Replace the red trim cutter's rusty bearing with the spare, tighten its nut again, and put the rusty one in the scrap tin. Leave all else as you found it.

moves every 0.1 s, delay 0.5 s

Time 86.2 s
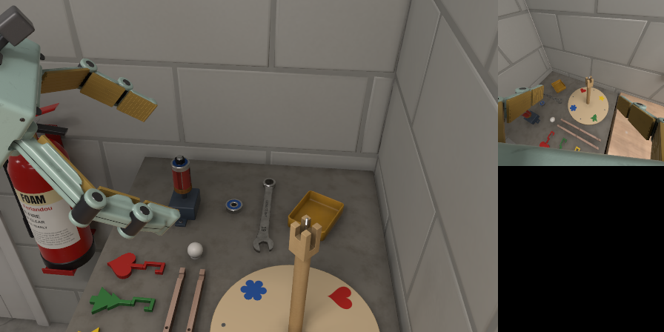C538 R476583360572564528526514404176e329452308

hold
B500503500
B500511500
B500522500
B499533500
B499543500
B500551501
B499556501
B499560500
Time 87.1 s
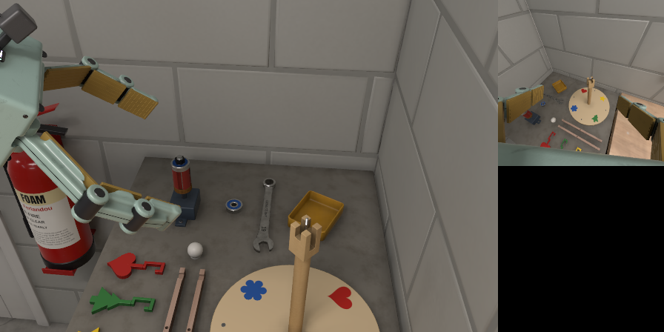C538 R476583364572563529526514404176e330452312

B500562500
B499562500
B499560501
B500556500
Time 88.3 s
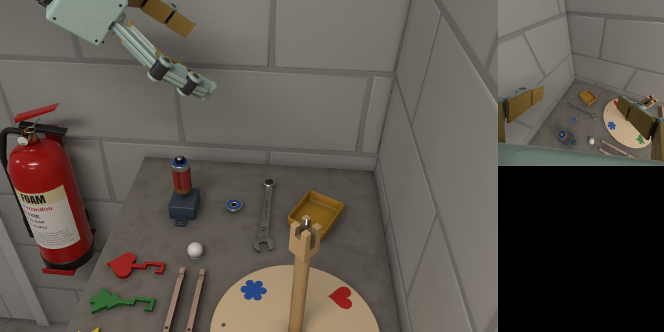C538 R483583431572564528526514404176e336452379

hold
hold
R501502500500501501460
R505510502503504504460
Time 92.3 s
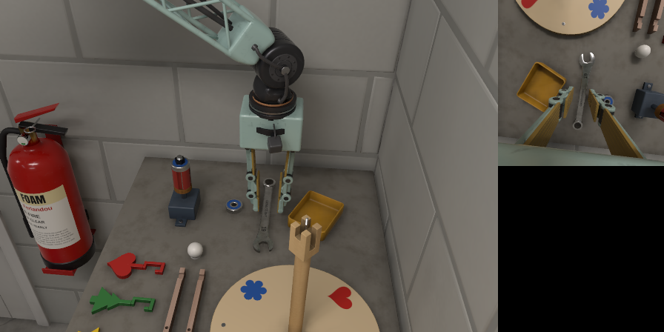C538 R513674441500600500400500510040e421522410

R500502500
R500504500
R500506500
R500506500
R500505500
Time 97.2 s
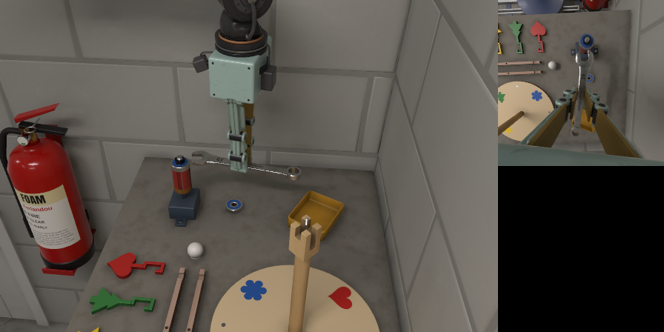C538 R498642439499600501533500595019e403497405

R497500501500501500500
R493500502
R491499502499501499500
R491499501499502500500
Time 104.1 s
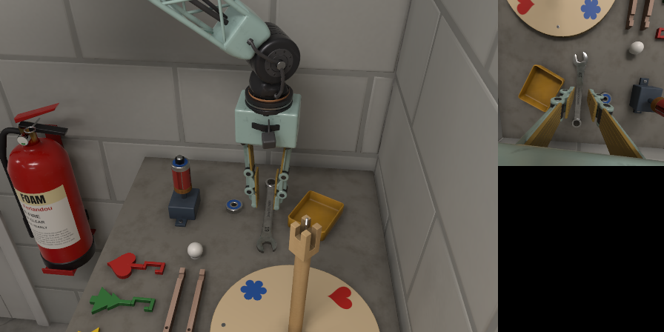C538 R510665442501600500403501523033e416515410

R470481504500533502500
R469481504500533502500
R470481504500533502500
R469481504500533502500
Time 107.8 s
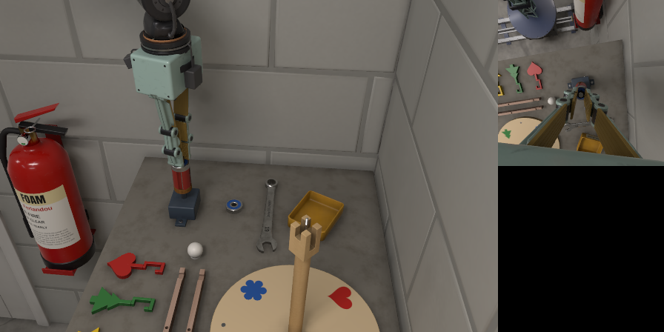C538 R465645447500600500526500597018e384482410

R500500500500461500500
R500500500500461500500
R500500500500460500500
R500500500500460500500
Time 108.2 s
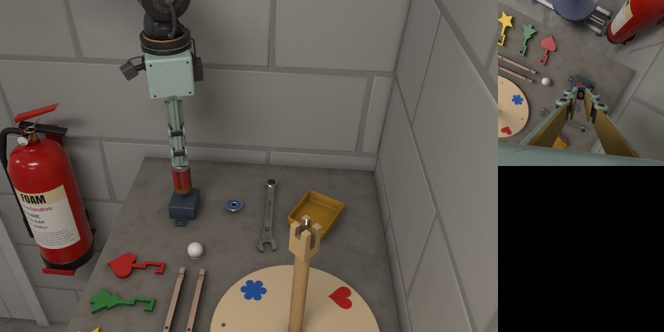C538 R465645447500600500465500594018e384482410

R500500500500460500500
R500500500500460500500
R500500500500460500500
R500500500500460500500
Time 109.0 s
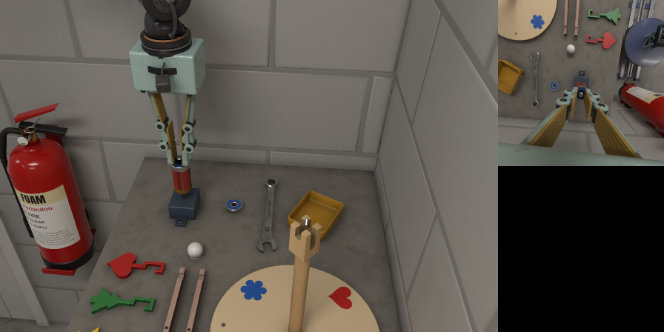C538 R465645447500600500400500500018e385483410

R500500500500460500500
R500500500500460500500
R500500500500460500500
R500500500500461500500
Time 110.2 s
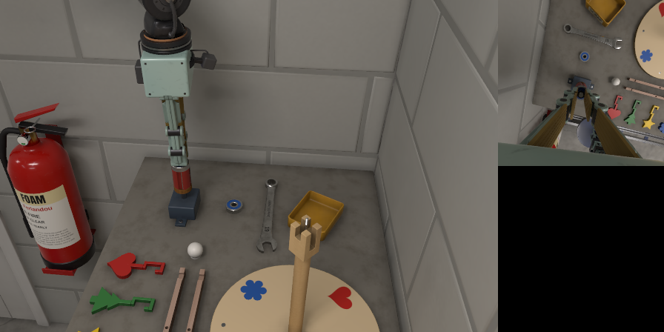C538 R465644447500600500505500400018e384482410

hold
hold
R500500500500512500500
R500500500500529500500
R500500500500539500500
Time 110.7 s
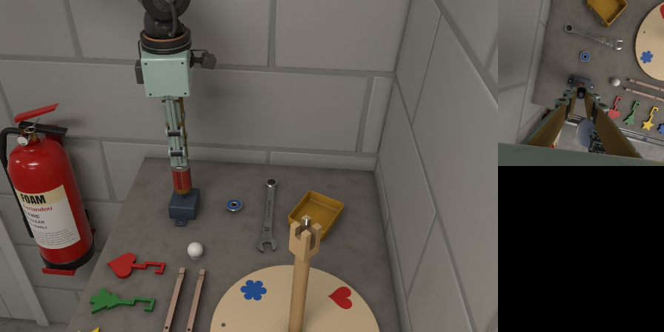C538 R465644447500600500505500400028e384482410

R500500500500541500500
R500500500500541500500
R500500500500541500500
R500500500500540500500
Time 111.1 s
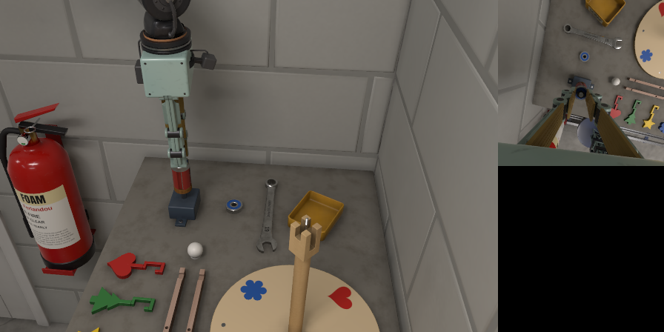C538 R465644447500600500492500400028e384482410

R500500500500540500500
R500500500500540500500
R500500500500540500500
R500500500500541500500
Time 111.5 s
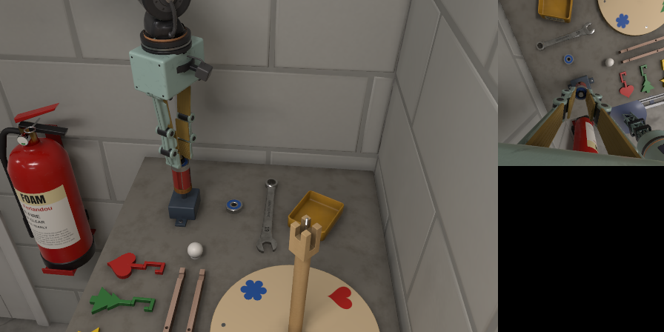C538 R465644447500600500435500424028e384482410

R500500500500541500500
R500500500500540500500
R500500500500540500500
R500500500500541500500
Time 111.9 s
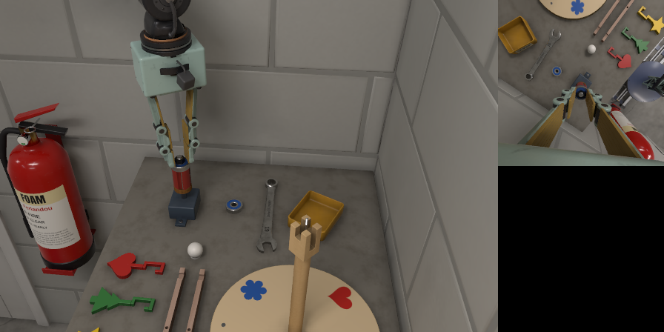C538 R465644447500600500405500468028e384482410

R500500500500541500500
R500500500500540500500
R500500500500540500500
R500500500500540500500
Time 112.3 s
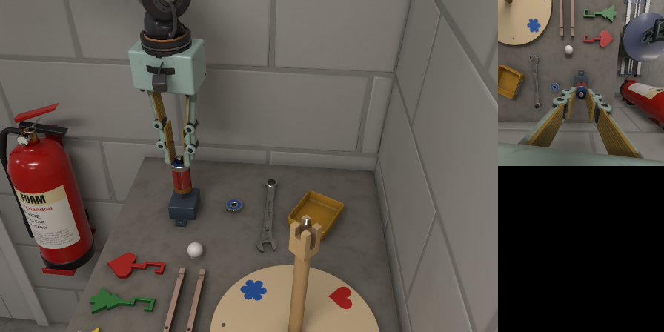C538 R465644447500600500407500536028e384482410

R500500500500541500500
R500500500500541500500
R500500500500540500500
R500500500500540500500
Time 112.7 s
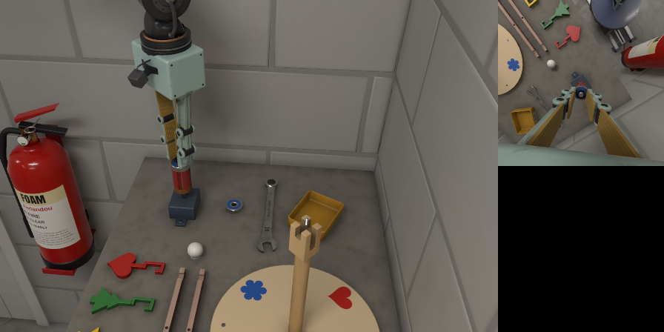C538 R465644447500600500445500584028e384482410

R500500500500540500500
R500500500500541500500
R500500500500540500500
R500500500500540500500
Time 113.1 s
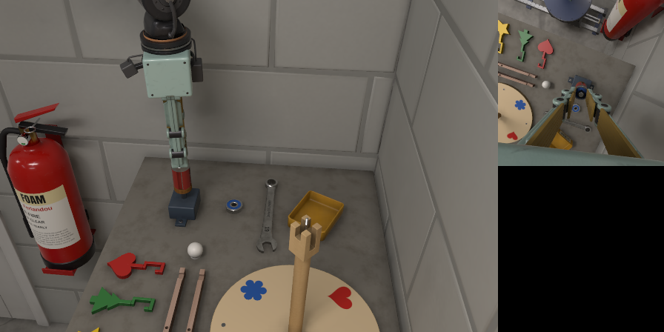C538 R465644447500600500504500600028e384482410

R500500500500541500500
R500500500500541500500
R500500500500540500500
R500500500500540500500
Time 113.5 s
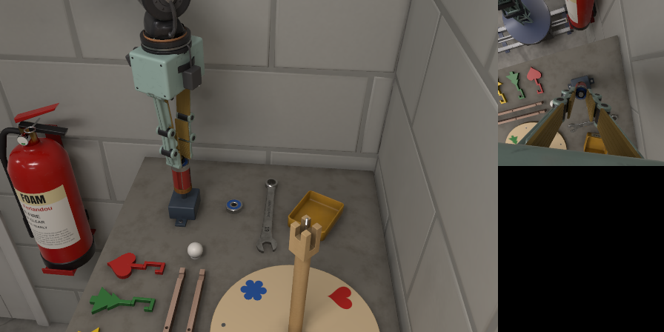C538 R465644447500600500555500583028e384482410

R500500500500541500500
R500500500500541500500
R500500500500538500500
R500500500500525500500
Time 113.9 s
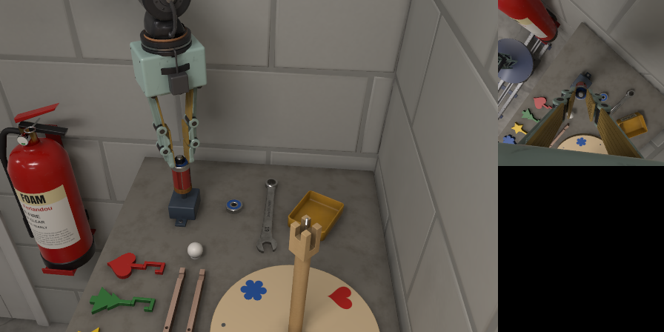C538 R465644447500600500593500536028e384482410

hold
hold
hold
R500500500500500500481
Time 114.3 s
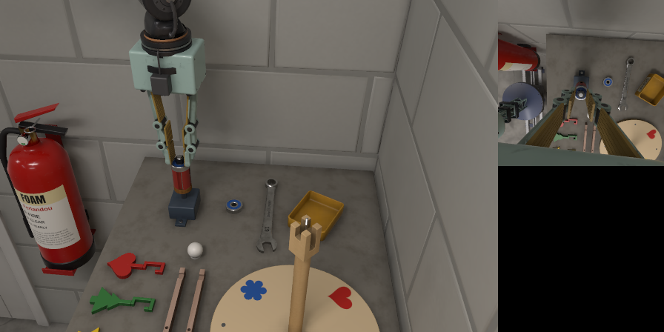C538 R465644447500600500595500468028e385483410

hold
hold
hold
hold
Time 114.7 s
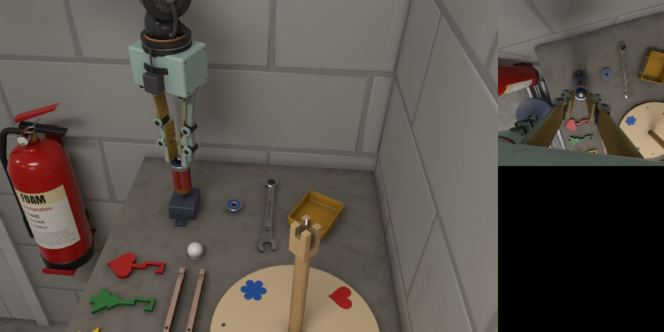C538 R465644447500600500589500454028e385483410

hold
R500500500500492500500
R500500500500476500500
R500500500500463500500
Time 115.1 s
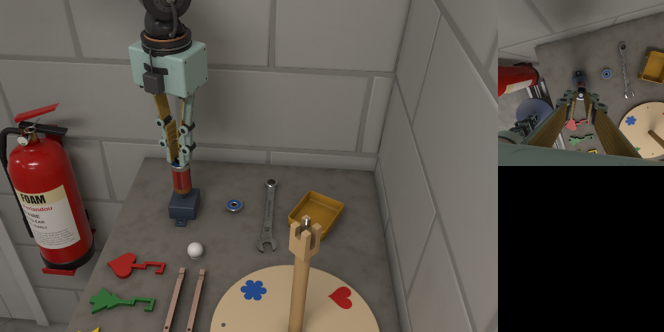C538 R465644447500600500589500454018e385483410

R500500500500459500500
R500500500500460500500
R500500500500460500500
R500500500500459500500
R500500500500459500500
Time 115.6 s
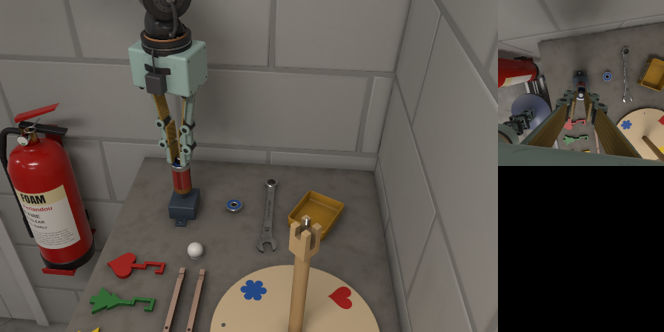C538 R465644447500600500597500477018e385482410

R500500500500460500500
R500500500500460500500
R500500500500460500500
R500500500500459500500
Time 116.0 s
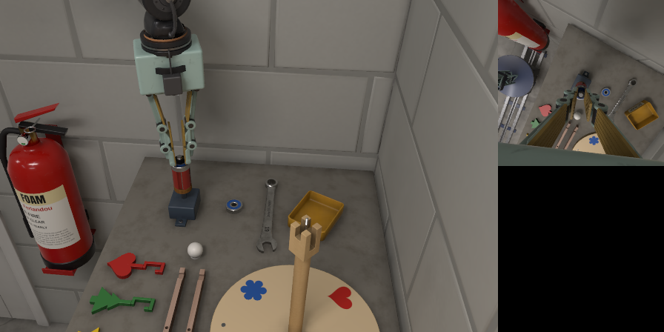C538 R465644447500600500593500538018e384482410

R500500500500459500500
R500500500500460500500
R500500500500460500500
R500500500500459500500
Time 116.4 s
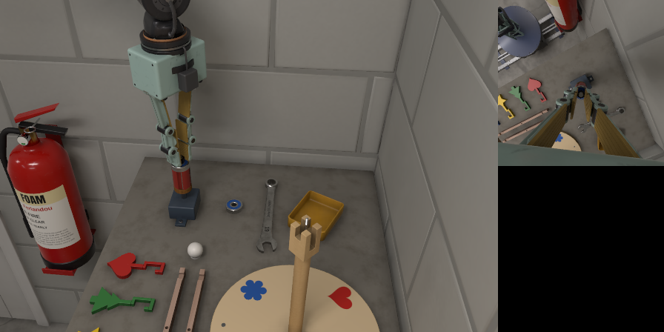C538 R465644447500600500560500580018e384482410

R500500500500460500500
R500500500500460500500
R500500500500459500500
R500500500500459500500
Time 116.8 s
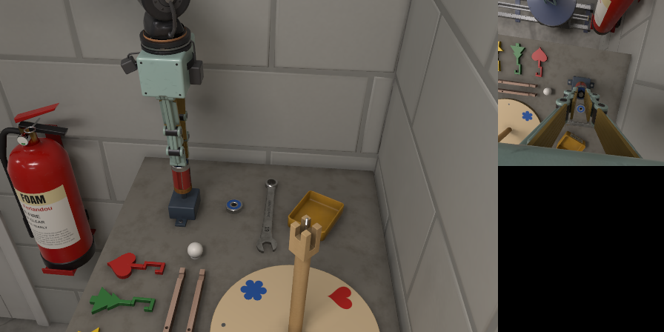C538 R465644447500600500502500600018e384482410

R500500500500460500500
R500500500500460500500
R500500500500460500500
R500500500500459500500
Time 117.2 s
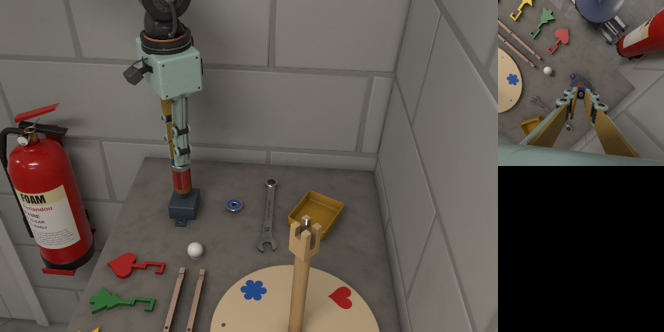C538 R465644447500600500438500578018e384482410

R500500500500459500500
R500500500500460500500
R500500500500460500500
R500500500500459500500
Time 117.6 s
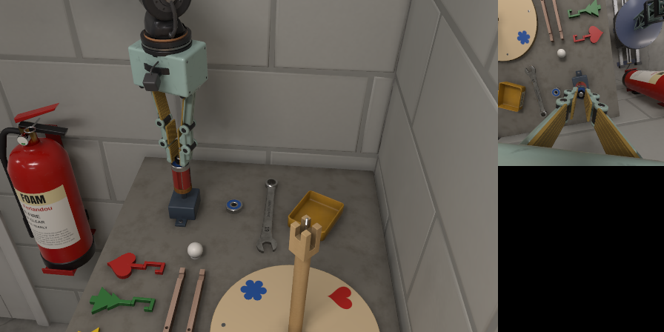C538 R465644447500600500404500527018e384482410

R500500500500459500500
R500500500500460500500
R500500500500460500500
R500500500500459500500
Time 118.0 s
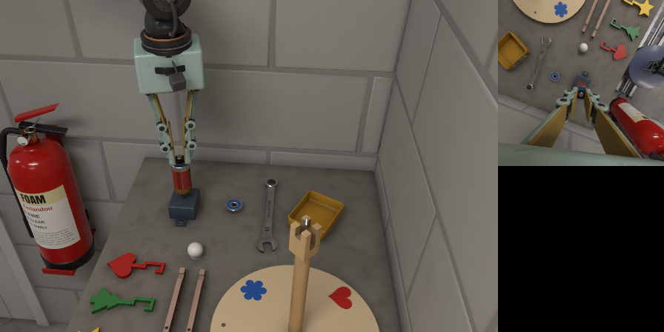C538 R465644447500600500406500466018e384482410

R500500500500459500500
R500500500500460500500
R500500500500471500500
R500500500500487500500
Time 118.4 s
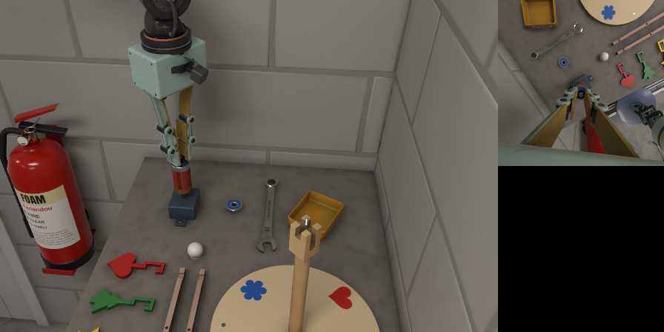C538 R465644447500600500437500423018e384482410

hold
hold
R500500500500500500510
hold
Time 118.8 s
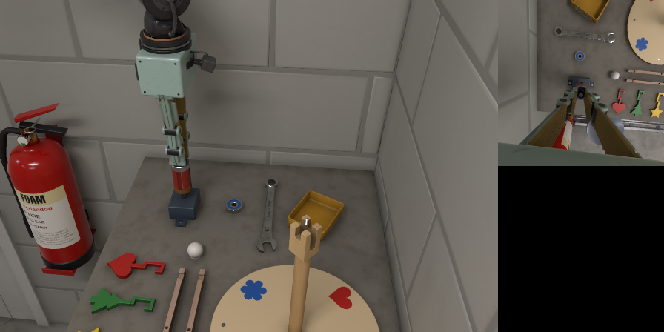C538 R465644447500600500499500400018e384482410

hold
hold
R500500500500504500500
R500500500500519500500
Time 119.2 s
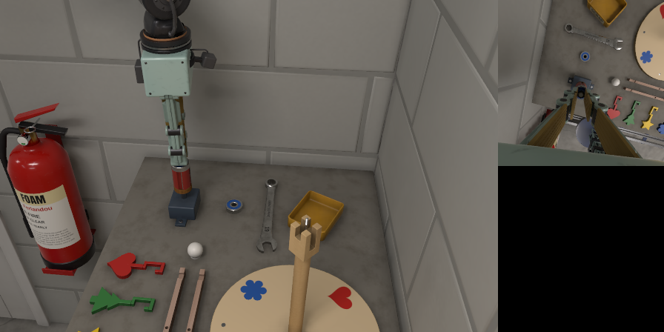C538 R465644447500600500505500400018e384482410

R500500500500534500500
R500500500500540500500
R500500500500540500500
R500500500500540500500
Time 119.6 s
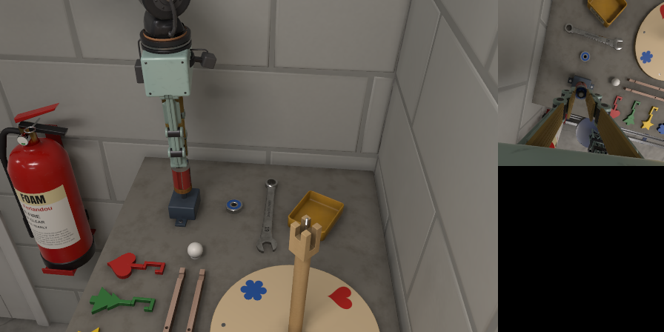C538 R465644447500600500504500400028e384482410

R500500500500541500500
R500500500500541500500
R500500500500540500500
R500500500500540500500
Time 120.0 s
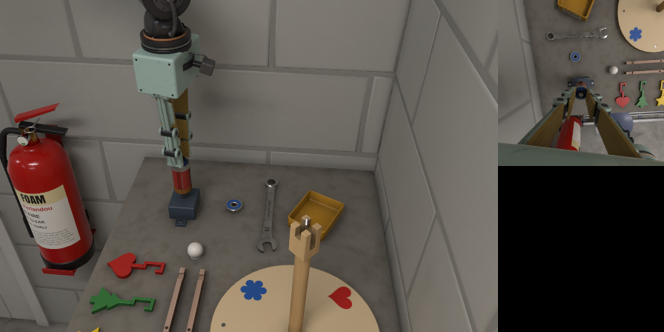C538 R465644447500600500463500407028e384482410

R500500500500541500500
R500500500500541500500
R500500500500540500500
R500500500500540500500
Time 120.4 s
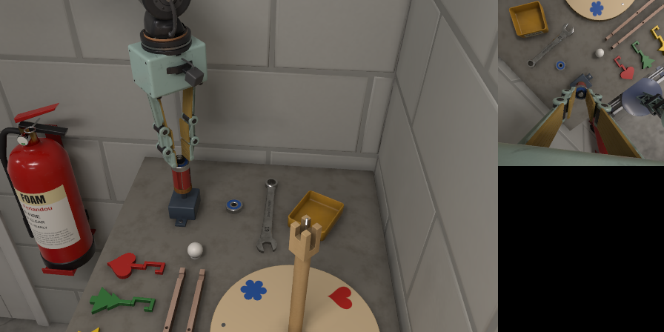C538 R465644447500600500416500446028e384482410

R500500500500540500500
R500500500500540500500
R500500500500541500500
R500500500500541500500
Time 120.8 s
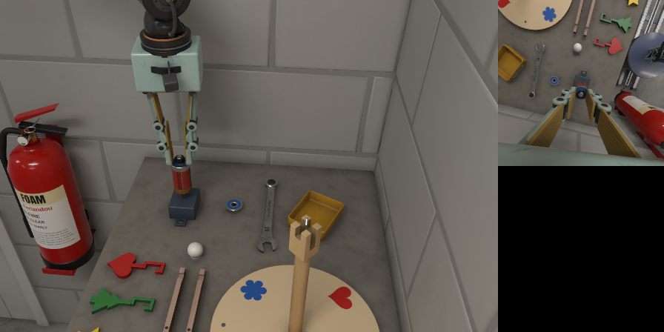C538 R465644447500600500401500512028e384482410

R500500500500540500500
R500500500500540500500
R500500500500540500500
R500500500500541500500
